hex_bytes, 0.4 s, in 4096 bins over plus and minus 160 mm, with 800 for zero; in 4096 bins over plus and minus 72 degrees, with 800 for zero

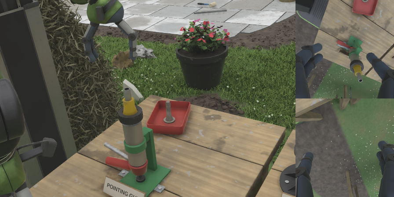R -243 415 374, 5 100 -7, 61 -8 -79, 126, tips 0 -75 146, 12 74 147, -12 74 147. L -126 316 821, 0 100 0, 98 0 -21, 89, tips 0 54 146, 12 -53 147, -12 -53 147. Camera 640, -5 48 87, 99 11 0

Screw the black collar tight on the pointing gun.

done
